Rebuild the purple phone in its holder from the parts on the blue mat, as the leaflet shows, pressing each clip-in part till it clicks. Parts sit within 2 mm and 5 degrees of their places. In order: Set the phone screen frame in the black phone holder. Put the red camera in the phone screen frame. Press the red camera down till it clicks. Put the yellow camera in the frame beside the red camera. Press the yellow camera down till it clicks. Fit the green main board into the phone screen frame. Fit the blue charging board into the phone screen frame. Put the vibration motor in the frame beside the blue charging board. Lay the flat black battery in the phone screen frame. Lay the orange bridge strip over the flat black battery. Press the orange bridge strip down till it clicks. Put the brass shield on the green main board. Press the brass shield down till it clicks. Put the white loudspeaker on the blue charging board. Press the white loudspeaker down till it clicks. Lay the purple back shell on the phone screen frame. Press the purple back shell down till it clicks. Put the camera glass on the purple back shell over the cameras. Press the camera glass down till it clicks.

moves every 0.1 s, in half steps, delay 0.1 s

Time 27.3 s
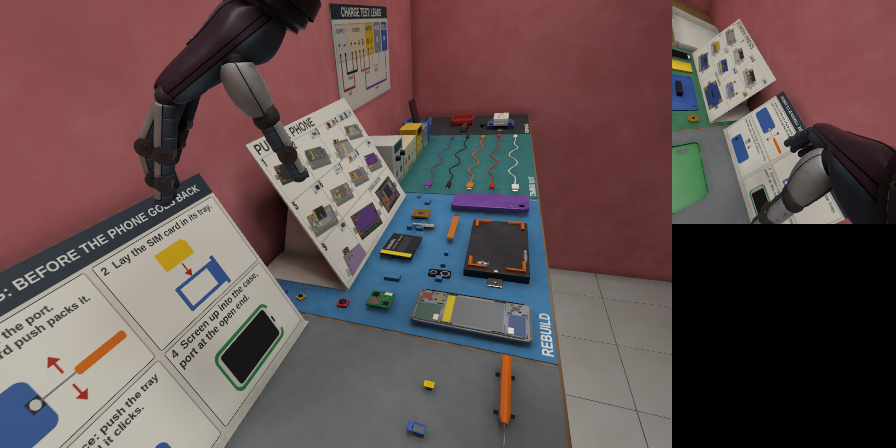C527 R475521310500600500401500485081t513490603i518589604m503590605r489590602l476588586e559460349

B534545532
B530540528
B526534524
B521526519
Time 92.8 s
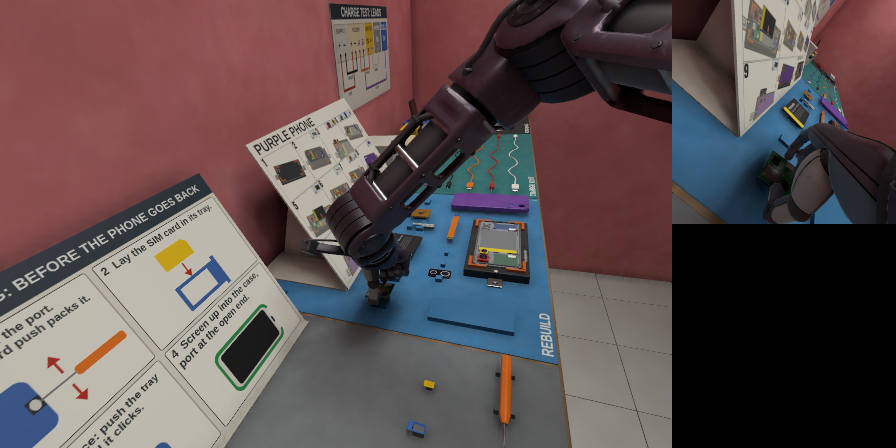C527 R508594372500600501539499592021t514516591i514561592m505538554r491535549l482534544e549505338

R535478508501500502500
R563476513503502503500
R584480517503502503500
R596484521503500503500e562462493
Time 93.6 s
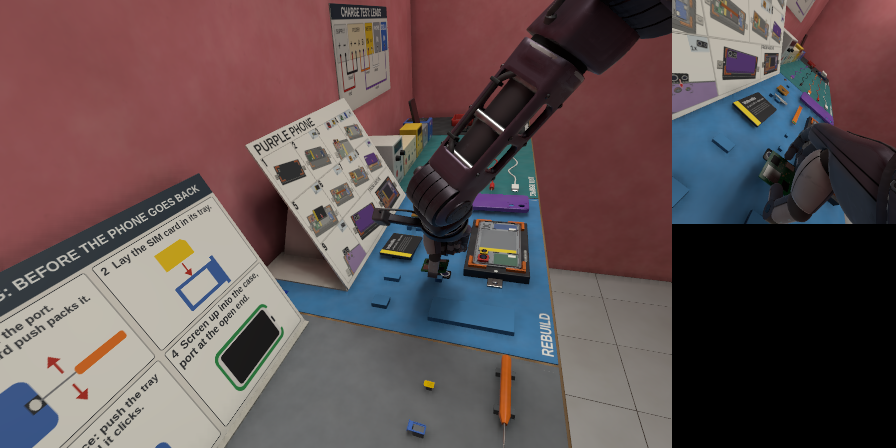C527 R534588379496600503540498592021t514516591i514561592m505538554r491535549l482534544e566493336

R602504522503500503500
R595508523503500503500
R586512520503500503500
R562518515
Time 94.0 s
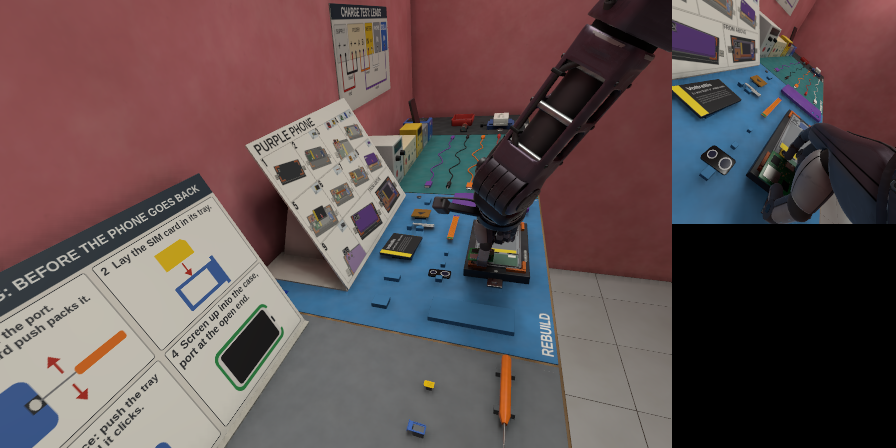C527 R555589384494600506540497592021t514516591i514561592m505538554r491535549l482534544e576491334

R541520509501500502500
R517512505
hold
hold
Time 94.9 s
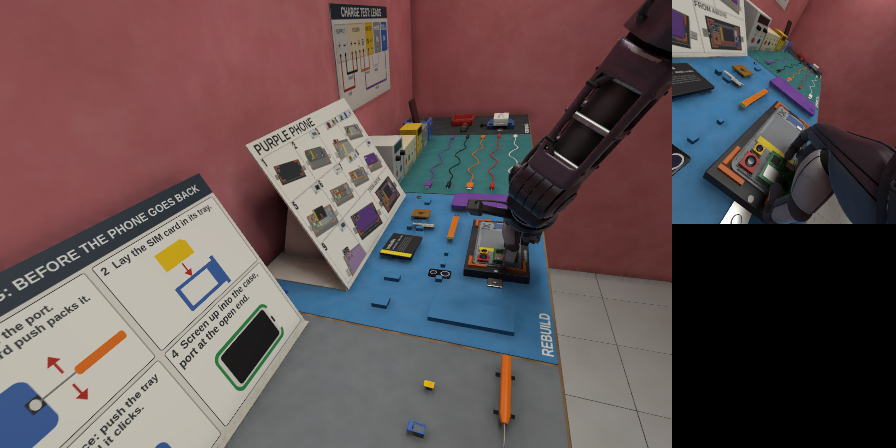C527 R564593387492599507540497592021t514516591i514561592m505538554r491535549l482534544e581494333

R499506496
hold
hold
hold
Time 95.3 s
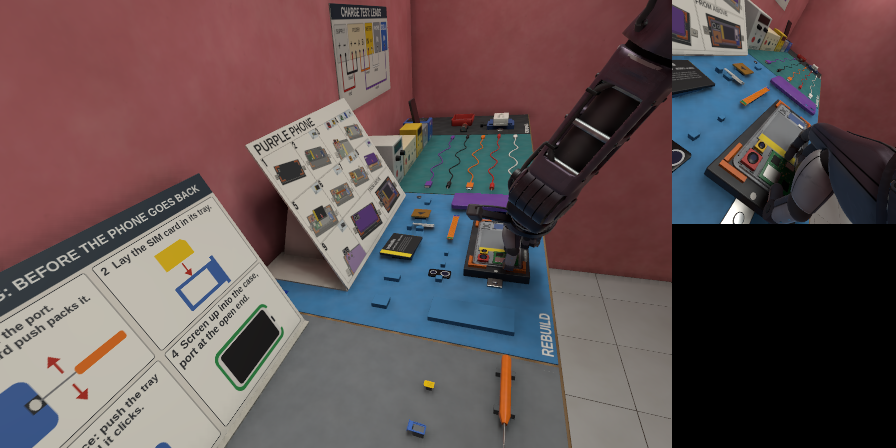C527 R564595387493599507540496592021t514516591i514561592m505538554r491535549l482534544e582495333

hold
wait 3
Rt500502499i501497499
Rt500501500i500499500
Rt500498500i500502500
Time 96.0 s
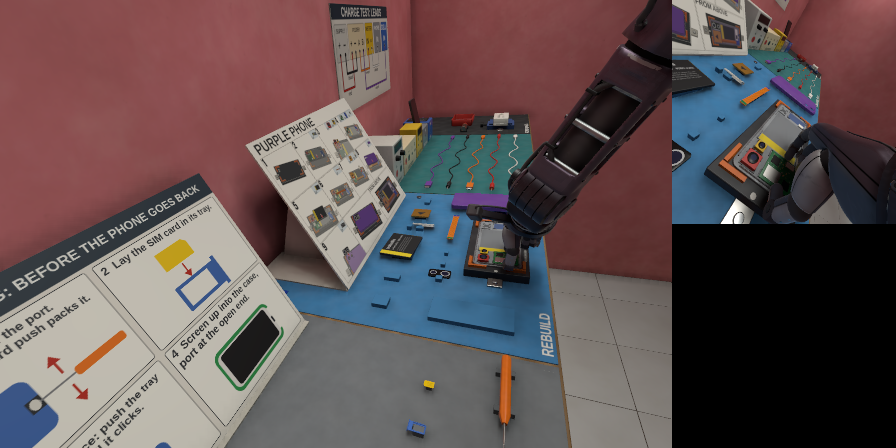C527 R564595387493599507540496592021t514516591i514561592m505538554r491535549l482534544e582495333

Rt499495500i499505500
Rt499495500
hold
Rt500500499i500502500m500499503r500500502l500500501
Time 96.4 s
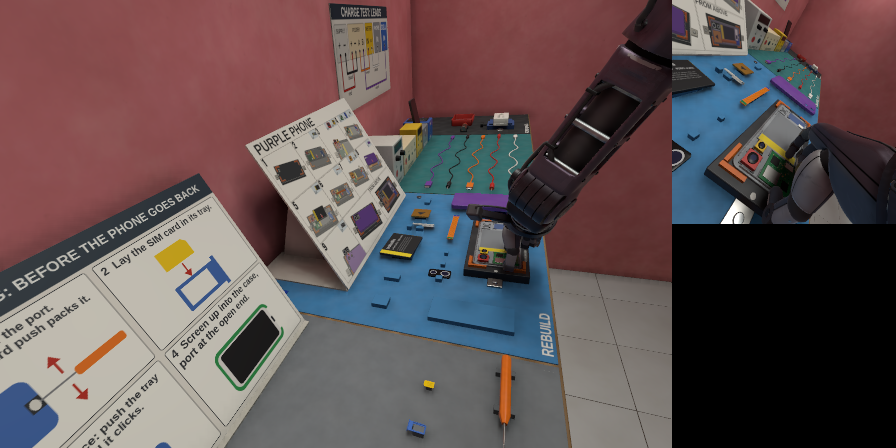C527 R564595387493599507540496592028t513511591i513565592m505538554r491535549l482534544e582495333

Ri500501499m500499506r500498503l500500503
Rm500499506r500499505
Rt500501500m500500505
R499492498m500500503r500501503l500500501
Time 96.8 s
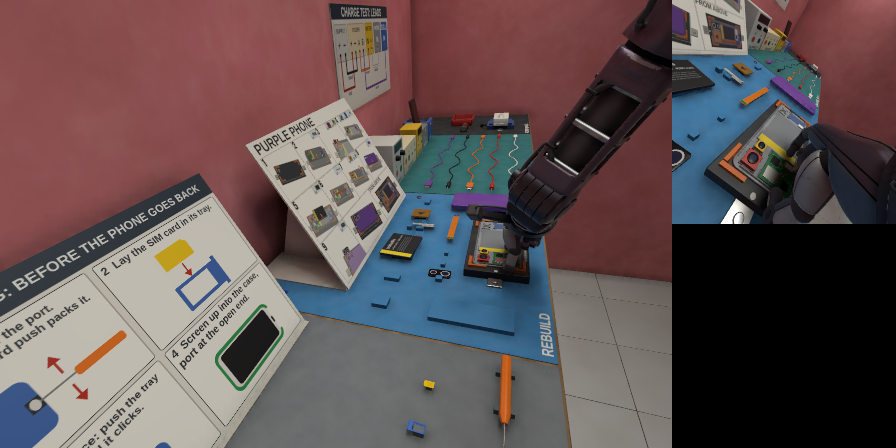C527 R564595387493599507540496592027t513512590i513566592m505536559r491533552l482534547e582495333

R499482498r500500502l500500501
R499480498m500500501l500500501
hold
hold
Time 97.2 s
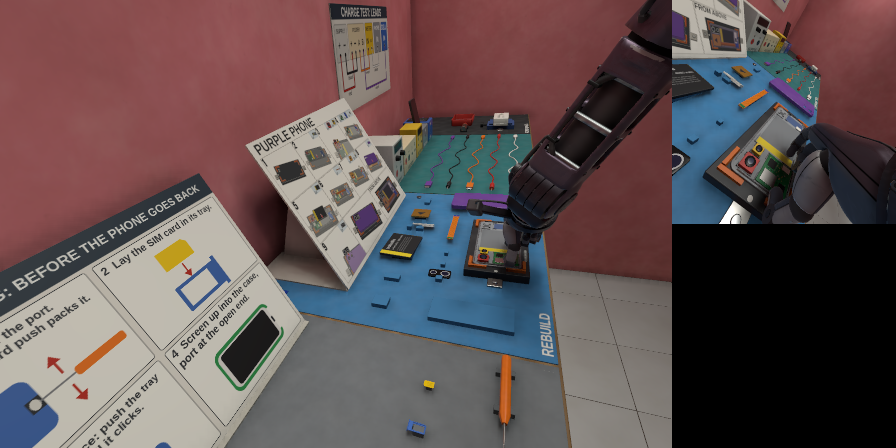C527 R564592387493599508540496592026t513512591i513566591m505536562r491533555l481534548e582493333

hold
R499500498501500498500t500505500i500495500l501499502
R499500498499500498500
Rt501504500i501495500
R501500498499500498500i501495500
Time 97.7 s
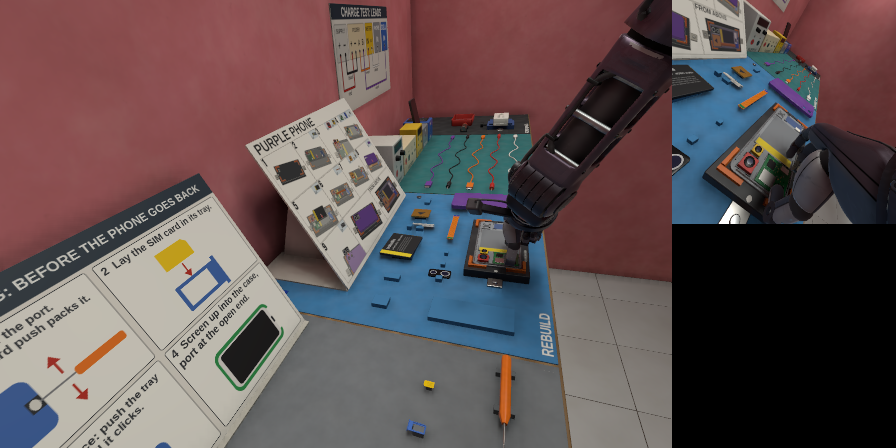C527 R564592387494600507540496592022t513516591i513563592m505536562r491533555l482533550e581493333

R501500498497500497500i501495500
R501500498497500497500t500501500i500495500
R499500498497500497500t500503500i500495500
R499502498497500495500t500504500i500495500
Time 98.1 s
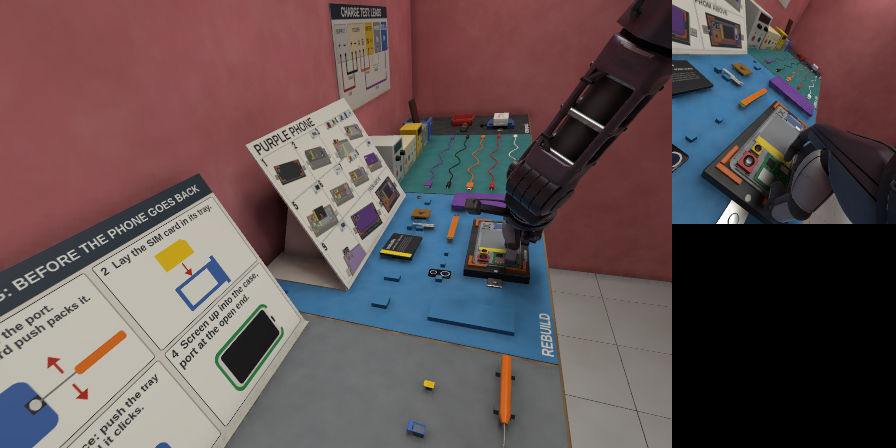C527 R565592387495600505540497592016t514518591i514557592m505536562r491533555l482533550e579492333

R498502499497500495500t501504500i501495500
R498502499t501504500i501495500
R499502498497500497500t501504500i501495500
Rt500504500i500495500
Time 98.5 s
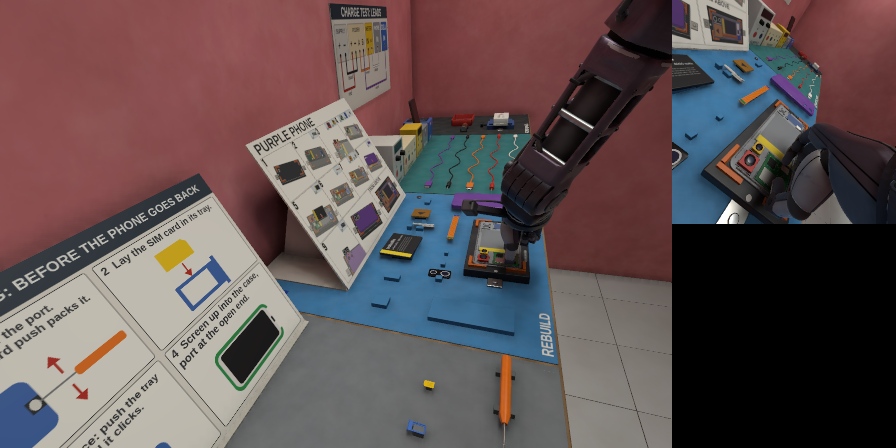C527 R565593387498600503540498592009t514522591i515551592m505536562r491533555l482533550e577492334

R499500498497500497500t500504500i500495500
R501500498t500504500i501495500
R501502498499502498500t500504500i501495500
Rt500504500
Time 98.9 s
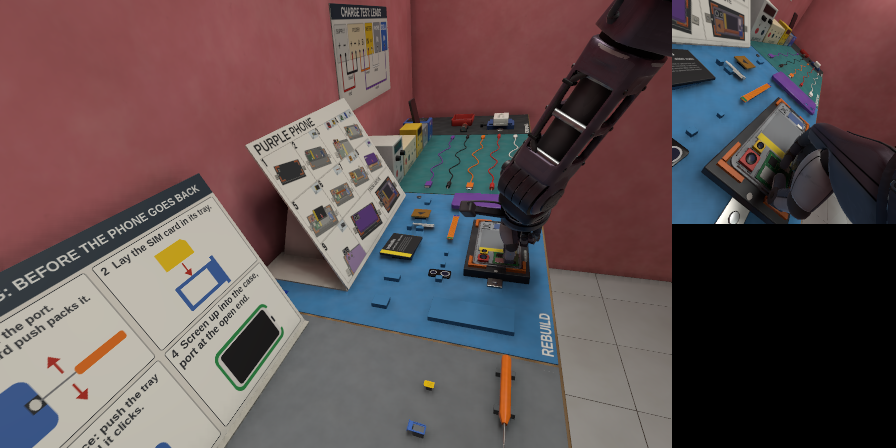C527 R565593387500600501540499592001t515527591i516545592m505536562r491533555l482533550e575492334

R499504498499500498500t500504500
R499508498t500505500
R499510498t500505500
R499508498t500505499
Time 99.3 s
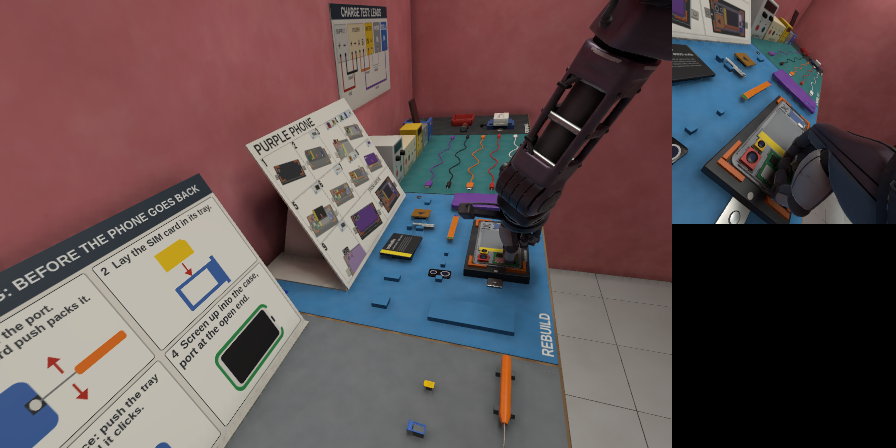C527 R565595387501600500540500591000t515531591i516542592m505536562r491533555l482533550e574493335

R500508500t500502500
R504508501t501508495i501491495m500500499r500501499l500500499
R504506501t503516489i504484488m500500497r500500498l500500498
Rt504522483i505480482r500500497
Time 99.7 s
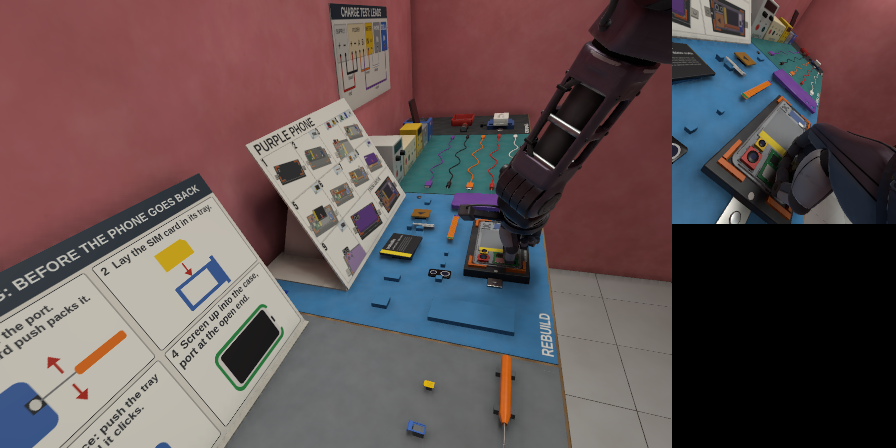C527 R565595387501600501540499591000t515534590i517542591m505536562r491534555l482533550e574494335

R495506495m500500497l501500498
R490506491m500500497r500500498l501500498
R491502493r500500498
R495500496m500500497r500500498l500500498
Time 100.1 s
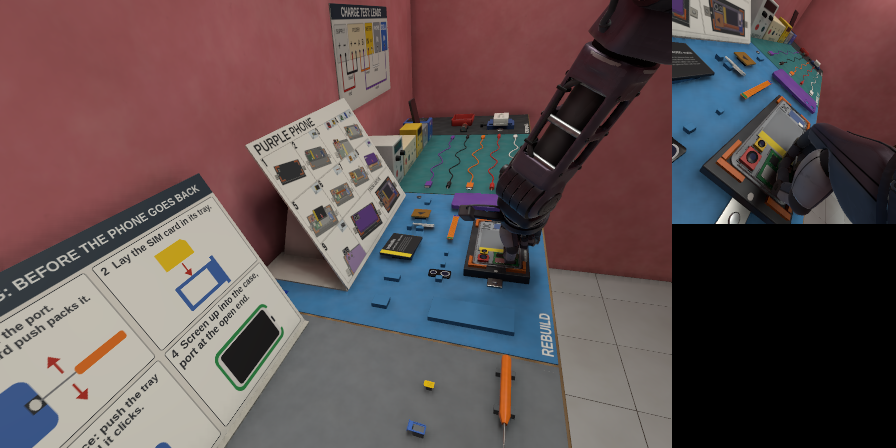C527 R565595387501600501541499591000t514534590i516541591m505537558r492533552l482533547e574494335

R499492498t505522483r500500498l500500498
R501486498m500500498r500500498
R502486499m500500498r500501498l500501498
Rt504521485i504482484m500501498
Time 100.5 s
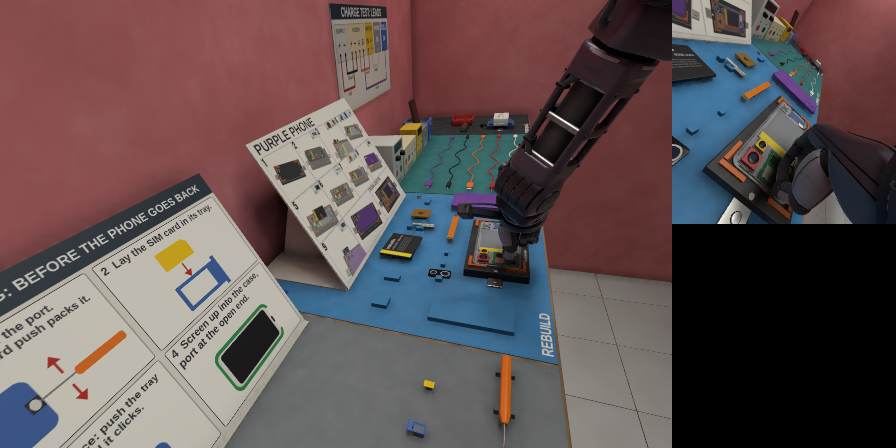C527 R565593387501600500540500591000t514534590i516541591m506537555r492533550l482533545e574492334

Rr500501499
Rt504520486i504483485r500501499l500501499
Rt503517489i503485488m500501499r500501499l500501499
Rt503512491i503489491m500500498r500501498l500501498
Rt502508494i502493494m500500498
Rt501505496i501496496m500501498r500501498
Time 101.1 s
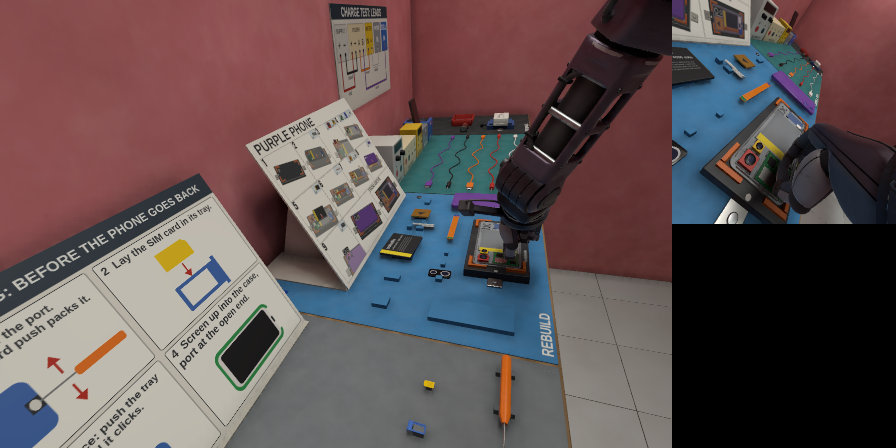C527 R565593387501600500540500591000t514534590i516542591m506538551r492535547l482535542e574492334

Rt501501498i501500499m500501498r500501498l500501498
R499494498t501500499i501500500m500500501r499501500l500500501
R499484498t500500499m500499503r500500502l501499502
R499476498m500499505r500499504l501498503
R499474498m500499504l501499503
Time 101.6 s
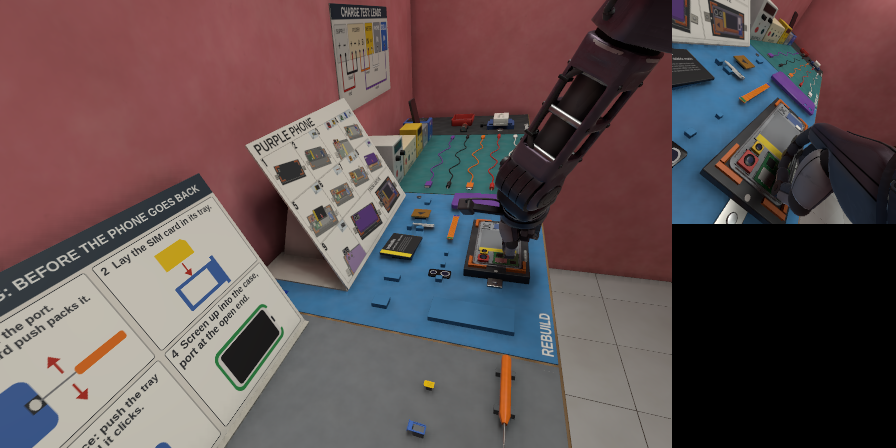C527 R565591387501600500540500591000t514533590i517543591m506538553r492536547l482535543e574490334

R499480498i500499499m500499503r500499502l500499502
R499488498t501504498i500497497m500499502r500500502l500500502
Rt501509495i501492494m499500500r499500500l501500500
Rt501504498i500497498m500500498r500500498l500501498
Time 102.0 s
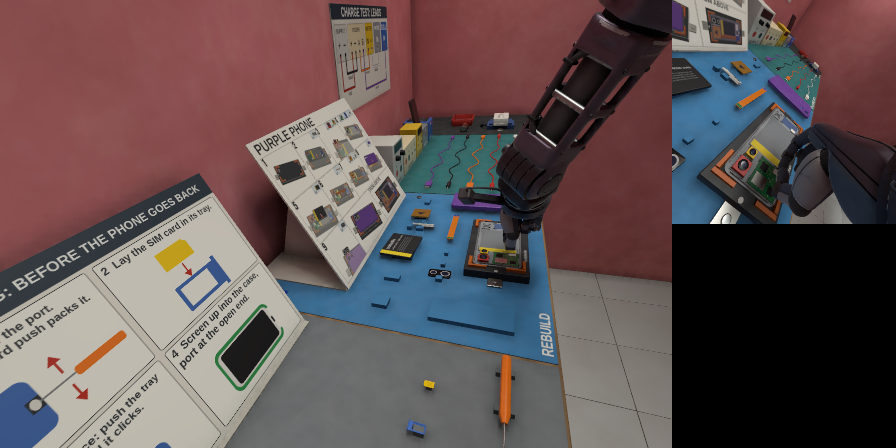C527 R565588387501600500540500591000t514533589i517542590m506537556r492535550l482534545e574488333

Rt500501500i500500501
Rm500500499r500501499l500500499
Rm500500501r500500501l500499501 B495496507
Ri500499499m500500502r500500502l501499502 B486488519
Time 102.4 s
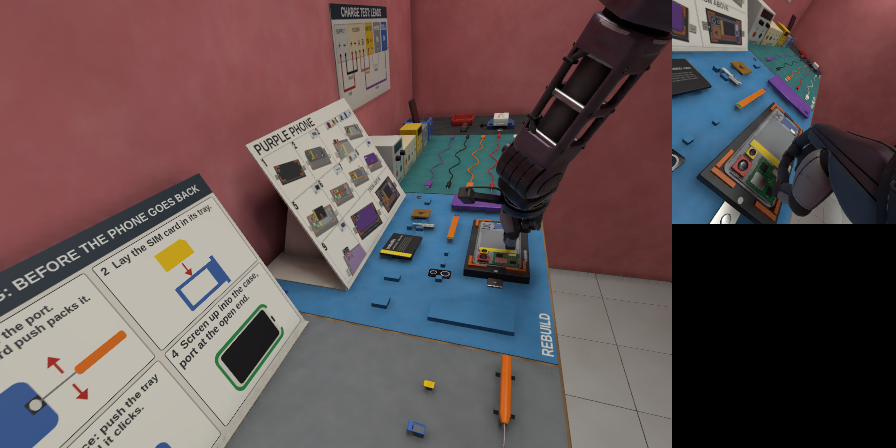C527 R565588387501600500540500592000t514533590i517543591m505537555r492535548l482535544e574488334

B475478533
B466470545
Rm500500501r500500501l500500501 B460464553
B456461559
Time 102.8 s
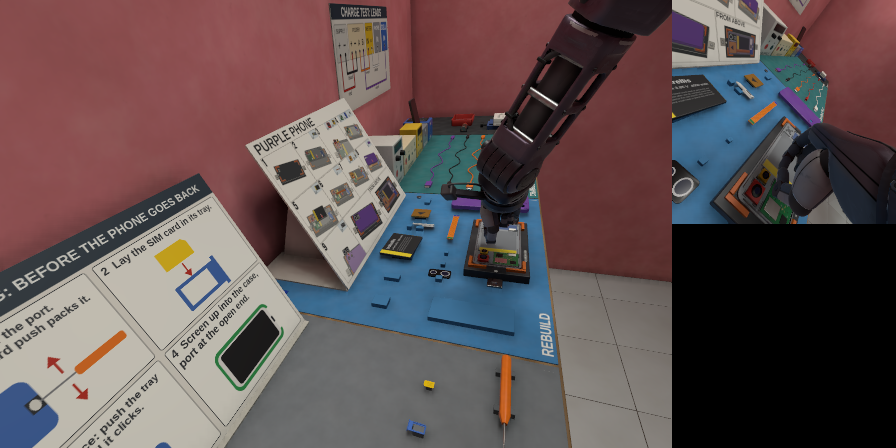C527 R557588395501600500532499595000t514533590i517543591m505537556r492535550l482534545e571488342

B456460560
B458462557
B462466551
B469472542
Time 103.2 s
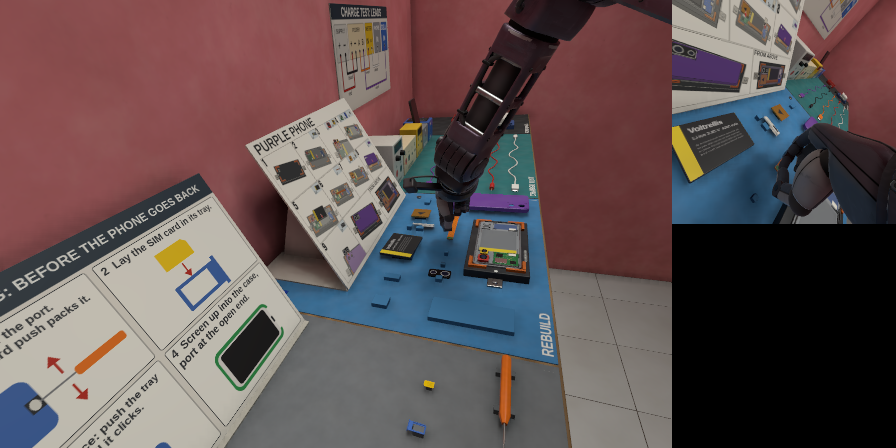C527 R541588409501600500515500599000t514533590i517543591m505537557r492535551l482534546e564488360

B478480530
Ri500498499 B489490515
hold
Rt501502499
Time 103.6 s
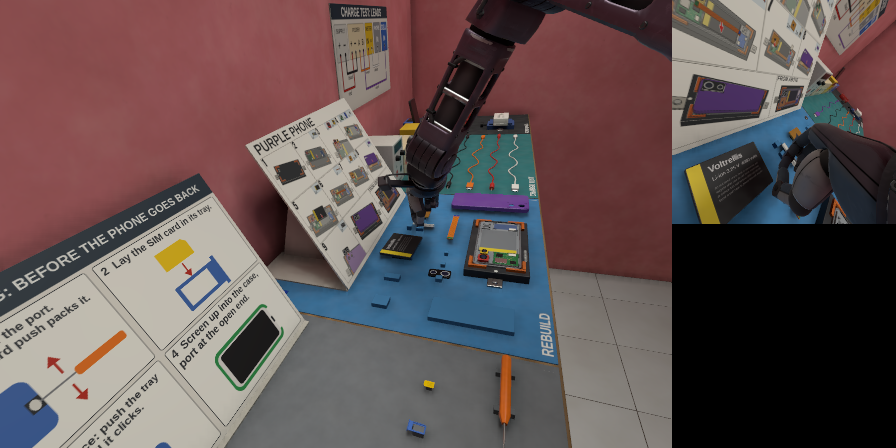C527 R531588416501600500505500600000t514533590i516543591m505537557r492535551l482534546e559487369

hold
hold
hold
hold
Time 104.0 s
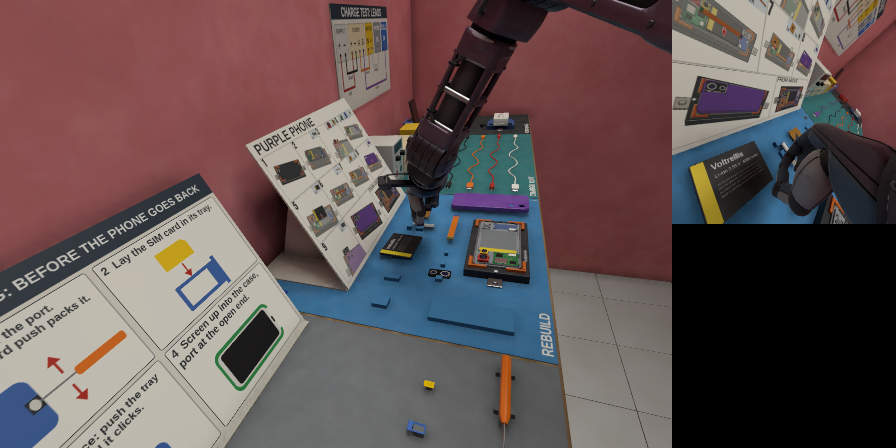C527 R531588415501600500505500600000t514533589i516543591m505537557r492535551l482534546e559488368

hold
hold
hold
Rt500501500i500499500
